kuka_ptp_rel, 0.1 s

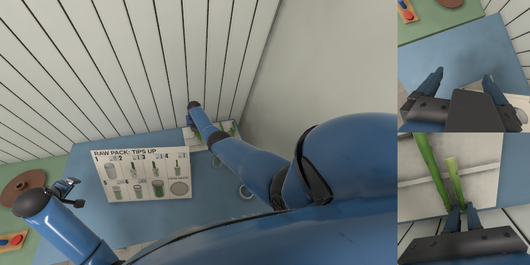R joints 4 43 37 -1 -69 9, 700 -262 24, 19 -4 -98, 22 98 1, 19. L joints 24 1 127 0 -98 19, 472 390 188, 45 20 -87, 64 -75 16, 94. Torso joints 753. Base. Camera 98 -30 830, 54 -24 -80, -41 -91 0

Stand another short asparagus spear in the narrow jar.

R: GRIP(9.8)
